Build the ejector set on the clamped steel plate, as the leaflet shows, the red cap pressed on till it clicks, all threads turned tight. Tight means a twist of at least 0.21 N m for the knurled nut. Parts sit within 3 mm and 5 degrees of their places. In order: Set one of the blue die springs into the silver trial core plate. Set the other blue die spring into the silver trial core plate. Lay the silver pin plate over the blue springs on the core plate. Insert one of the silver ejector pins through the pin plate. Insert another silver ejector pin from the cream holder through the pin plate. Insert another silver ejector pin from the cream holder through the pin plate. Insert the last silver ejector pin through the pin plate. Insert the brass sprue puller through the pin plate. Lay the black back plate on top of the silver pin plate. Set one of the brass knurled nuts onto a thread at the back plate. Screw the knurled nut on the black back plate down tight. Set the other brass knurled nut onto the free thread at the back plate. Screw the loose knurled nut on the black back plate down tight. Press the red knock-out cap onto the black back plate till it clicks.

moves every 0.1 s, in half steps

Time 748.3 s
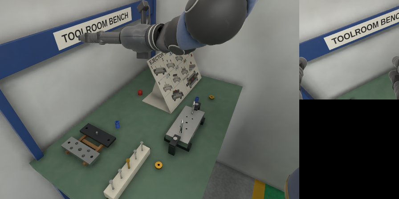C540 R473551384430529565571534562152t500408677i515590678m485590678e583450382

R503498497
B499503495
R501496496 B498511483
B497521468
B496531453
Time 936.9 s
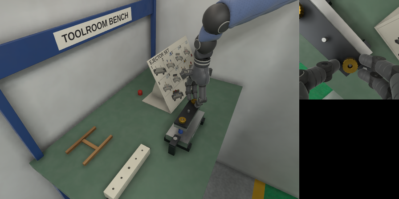C540 R550627407500600500478500598034t500471676i515528678m485528678e651501415

hold
Rt500505500i500495500m500496500e504516509
Re505524513
R501498496500502500500t500505500i500495500m500496500e505526513
R499498496500506500500t500505500i500495500m500496500e503524513
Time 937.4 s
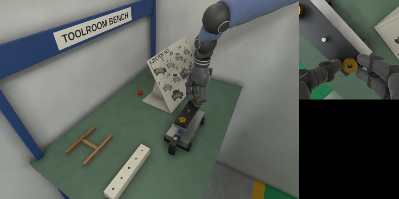C540 R550627407500600500479500598025t500476677i515523678m485524678e652504417

R498498498500516500500t500499500i500495500m500496500e502518509
R498496498500530500500t500499500i500495500m500496500
R498496498502556500500i500501500m500496500
R498498498502582498500t500504499i500498499m500498499
R498498498500592498500t500512496i500493497m500493497e500514508
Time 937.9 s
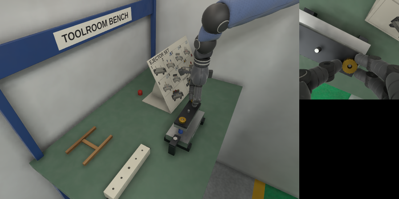C540 R549628407500600500522500598022t500476677i515520678m485520678e652508418

R498498498500592500500t500518493i500487495m500489495
R498496498502592500500t500519492i500486495m500487495
R498496500502594500500e502518509
R500496502500594500500
R500496502500594500500e503514507
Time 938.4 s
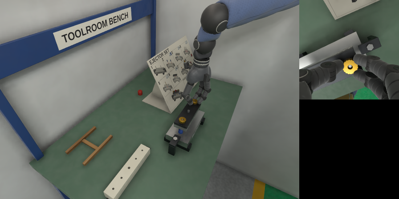C540 R549628408500600500590500544016t500479676i515517677m485518677e653512420

R500496502500594498500
R500496502502592498500e500500500
R502496502502590500500
R502494502502592500500e505508503
R502496502500594500500
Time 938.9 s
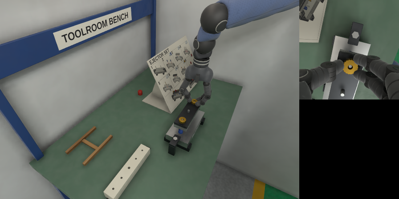C540 R549628408500600500591500458016t500479676i515517677m485519677e653513421

R502496500500594498500e505514507
R504496501502594498500
R504496501502594498500e505514505
R504496501502594500500
R504496501502594500500e507514506
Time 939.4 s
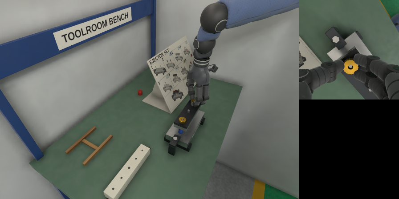C540 R550628408500600500523500403016t500480675i515517677m485519677e654517422

R504496499500594500500
R504496499500594498500e505512505
R504496499500594498500
R505496497502594498500e503512505
R505496497502594498500
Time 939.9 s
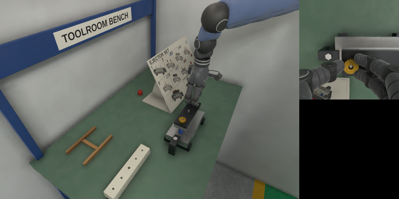C540 R550628408500600500438500422016t500480675i515518677m485520677e655519423

R503496497502594498500e503512505
R503496497500594500500
R503496497500594500500e503510503
R503496497500594498500
R501496496502594498500t500515494i500485495m500485495
